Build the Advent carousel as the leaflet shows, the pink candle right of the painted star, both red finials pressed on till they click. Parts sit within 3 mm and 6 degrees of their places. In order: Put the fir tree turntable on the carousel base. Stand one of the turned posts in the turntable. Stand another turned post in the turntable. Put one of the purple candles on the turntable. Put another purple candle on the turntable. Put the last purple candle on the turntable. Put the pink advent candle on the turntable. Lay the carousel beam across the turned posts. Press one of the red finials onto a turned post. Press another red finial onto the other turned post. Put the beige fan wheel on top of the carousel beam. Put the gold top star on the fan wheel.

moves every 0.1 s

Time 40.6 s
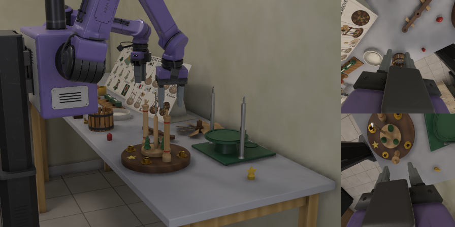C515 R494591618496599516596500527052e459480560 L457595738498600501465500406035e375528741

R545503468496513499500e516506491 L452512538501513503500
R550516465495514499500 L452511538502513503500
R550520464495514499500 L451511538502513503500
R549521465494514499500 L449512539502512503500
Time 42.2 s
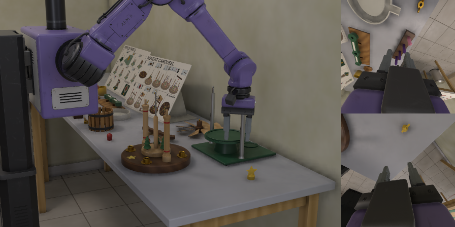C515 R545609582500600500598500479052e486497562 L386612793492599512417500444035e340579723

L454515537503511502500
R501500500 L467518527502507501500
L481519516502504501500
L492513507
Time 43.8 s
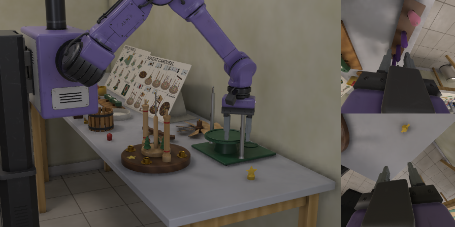C515 R545609582500600500598500479052e487497562 L372634807492598515411500454035e341582722

hold
hold
L499500500500500500464
hold
hold
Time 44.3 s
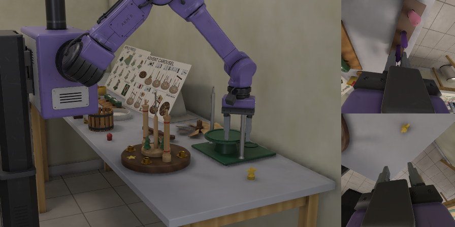C515 R545609582500600500598500479052e486497562 L372634807492598515411500454013e341582722

hold
L500498500
L500489500
L501477500
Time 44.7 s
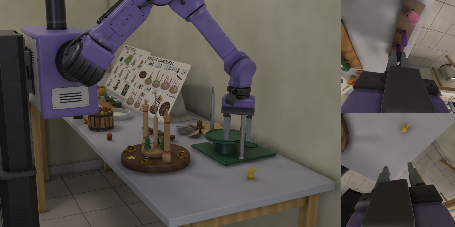C515 R545609582500600500598500479052e487497562 L371632807492598515411500454012e341582722

L501461499500498500500e498491503
L502449497500496500500e498488506
L503441494500492500500e498484507
L507438489499488500500e497479509
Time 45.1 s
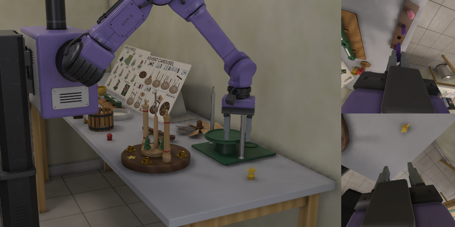C515 R545609582500600500598500479052e487497562 L372614805491598516414501448012e340578723

L513439482499485500500e497476509
L519444474499484500500e495474508
L525452466499483501500e493474505
L531462458499483500500
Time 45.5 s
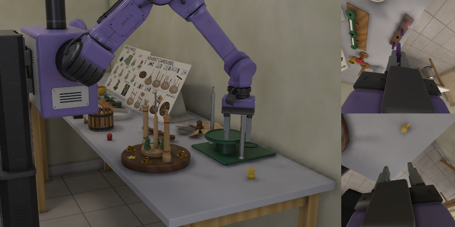C515 R545609582500600500598500479052e487497562 L378596797489598514425501434012e338570725

L535473452499482500500
L538483449499482500500
L539491447498482500500
L540497446498482500500
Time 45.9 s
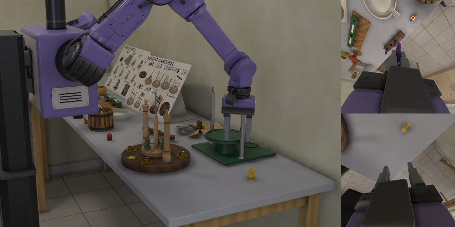C515 R545609582500600500598500479052e487497562 L393588778486598511443501418012e335561726

L540500445498483500500
L540500445499483500500
L541500445499482499500
L541500445499482499500
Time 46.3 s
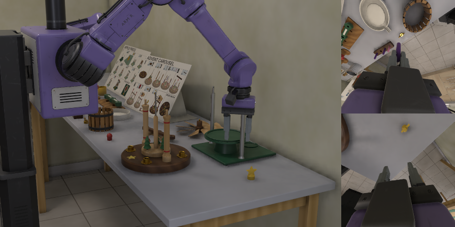C515 R545609582500600500598500479052e487497562 L408588758484598508462501407012e338554729

L540501445499482499500
L540501445499482500500
L540500445499482500500
L541500445499482500500
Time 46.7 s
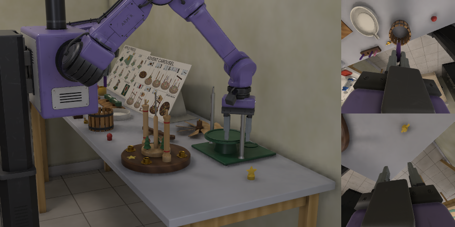C515 R545609582500600500598500479052e487497562 L422589739483598504483501401012e347549736

L541500445499483499500
L540500445499482499500
L540500445499482499500
L540500445499482500500
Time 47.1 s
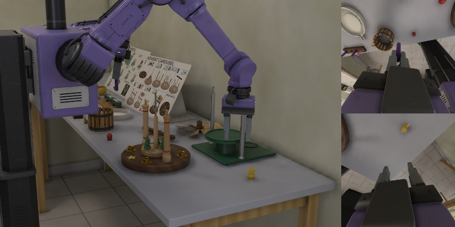C515 R545609582500600500598500479052e487497562 L437589720482598500505501400012e364546742

L541500445499482500500
L541500445499482499500
L541499445500482499500
L541500445499482499500e559490494
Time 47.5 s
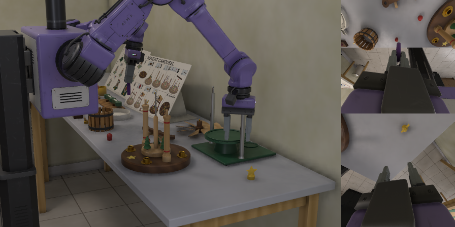C515 R545609582500600500598500479052e487497562 L452589700482598496527501404012e386541744

L541499445499482499500e560492489
L541500445499482499500e559493484
L541500445500483499500e558490479
L541500445500482499500e555490475
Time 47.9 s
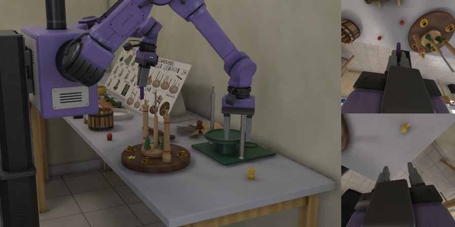C515 R545609582500600500598500479052e487497562 L467589681483598493547501412012e408538739

L541500445499482499500e552491471
L541500446499482498500e549494468
L541500446499482498500e547494464
L541501446499482499500e544495461
